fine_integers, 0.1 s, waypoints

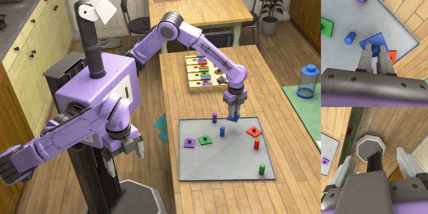R 375 -330 340, 0 0 -100, -41 -91 0, 94. L 537 286 105, 1 0 -100, 60 80 0, 16. Base. Camera 824 -863 1082, -39 68 -62, 89 45 -8
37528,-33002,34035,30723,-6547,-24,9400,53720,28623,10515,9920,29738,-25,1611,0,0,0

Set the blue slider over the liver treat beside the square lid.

37524,-32936,34006,30759,-6495,99,9400,50568,32267,10694,9955,29824,-38,0,0,-2,0
